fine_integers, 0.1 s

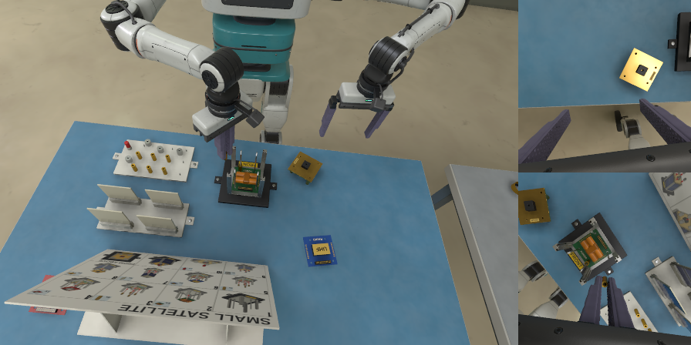R 547 -80 1012, -1 -1 -100, 66 -75 0, 11. L 449 269 989, 0 0 -100, 0 -100 0, 128. Base. Camera 959 -50 1603, -51 8 -86, 2 100 8
54709,-8045,101177,29363,11126,-191,1065,44883,26931,98878,-31402,-3,-4,12800,0,0,0

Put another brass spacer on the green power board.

56576,-3941,102954,29490,10855,-29,13,44873,26907,98884,-31415,-1,0,12800,1,-16,-3
